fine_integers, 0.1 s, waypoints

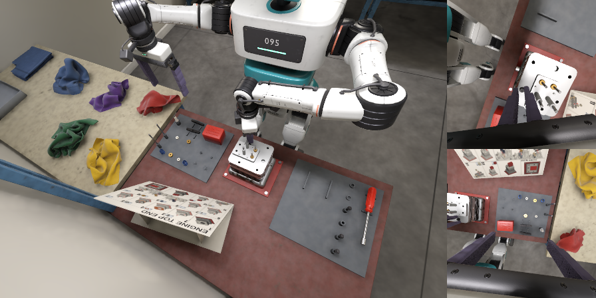R 383 -285 359, 0 0 -100, 0 -100 0, 128. L 364 14 172, 0 0 -100, 87 50 0, 14. Base. Camera 724 209 866, -35 -34 -88, -47 87 -15
38263,-28543,35884,-31405,-3,-14,12800,36445,1367,17202,15752,27143,-24,1444,0,0,0

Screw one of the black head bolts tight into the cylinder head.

38265,-28529,35853,-31405,0,-11,12800,36496,1403,16938,4809,31005,37,1495,-11,22,-5
